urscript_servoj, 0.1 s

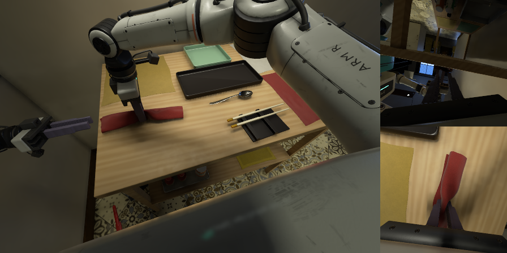R joints 101 -4 -111 61 110 -77 -29, 515 44 18, 0 0 -100, -100 0 0, 18. L joints 73 41 -121 39 22 95 74, 525 224 30, 0 -100 -3, 94 1 -34, 25. Torso joints 314. Base. Head -17 54. Camera 140 -22 423, 56 -17 -81, -30 -96 0
servoj([1.7560, -0.0620, -1.9304, 1.0724, 1.9171, -1.3421, -0.5098]) # right
rq_move(218) # right
servoj([1.2770, 0.7204, -2.1148, 0.6874, 0.3776, 1.6535, 1.2852]) # left
rq_move(204) # left
set_torso([0.314])
set_base([0.000, 0.000, 0.0000])
set_head([-0.3003, 0.9485])

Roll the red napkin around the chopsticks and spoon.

servoj([1.7745, -0.0586, -1.9134, 1.0727, 1.9240, -1.3659, -0.5109]) # right
rq_move(226) # right
servoj([1.2773, 0.7210, -2.1149, 0.6884, 0.3775, 1.6530, 1.2849]) # left
set_base([0.000, 0.000, 0.0001])
